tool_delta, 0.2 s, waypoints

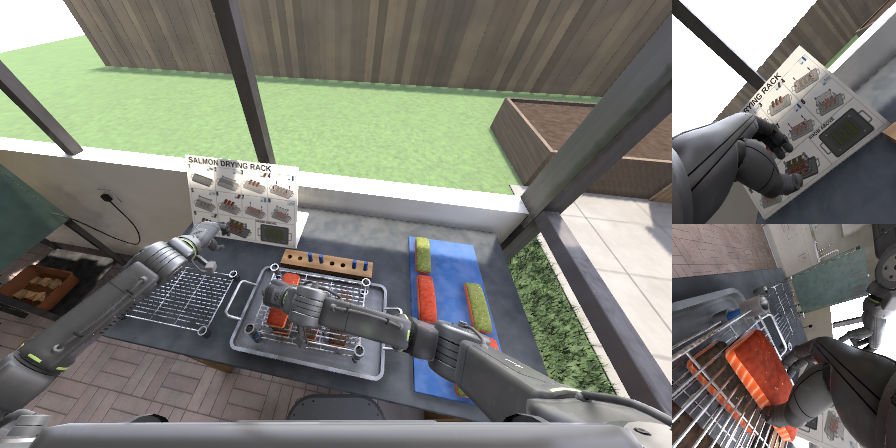R -144 594 252, 3 89 45, -99 -5 16, 42, tips 13 11 105, 20 66 105, 5 65 105, -9 35 47, -18 35 42. L -329 525 398, 1 92 39, -14 39 -91, 27, tips 13 -19 105, 20 -59 105, 6 -59 105, -8 -34 56, -18 -33 50. Base. Head 0 49. Camera 702, 0 75 66, 100 0 0

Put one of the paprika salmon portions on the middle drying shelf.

R502500502500500500502t500499500i500501500m500501500r500500500l500500500 L500500500500500500501t500500500m500499500r500500499l500500500 B500500500
